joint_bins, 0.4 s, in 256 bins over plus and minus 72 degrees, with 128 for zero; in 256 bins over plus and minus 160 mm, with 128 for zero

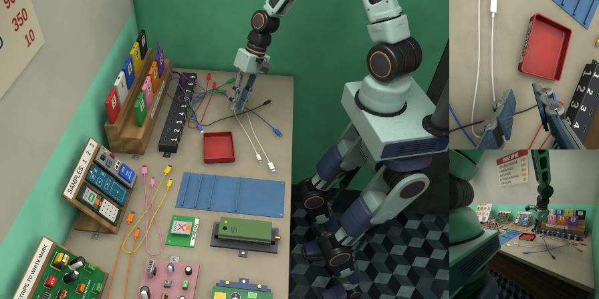R joints 68 33 31 124 19 21 4, 419 -197 114, 34 23 -91, 83 39 41, 29. Torso joints 396. Base. Camera 667 921 1044, -13 -69 -71, -98 18 0

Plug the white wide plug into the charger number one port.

118 134 122 134 139 144 151 55 128 128 128 128
